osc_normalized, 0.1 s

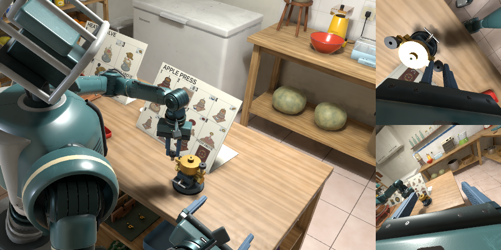R 328 -343 357, 81 56 -18, 50 -82 -28, 110. L 427 163 134, 0 0 -100, -86 52 0, 23. Base. Camera 3 -795 949, 37 75 -55, 92 -39 8

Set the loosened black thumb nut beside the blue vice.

[0.000, 0.000, 0.000, 0.000, 0.000, 0.000, -1.00, -0.043, -0.011, -0.043, -0.006, 0.003, -0.313, 1.00, 0.000, 0.000, 0.000]
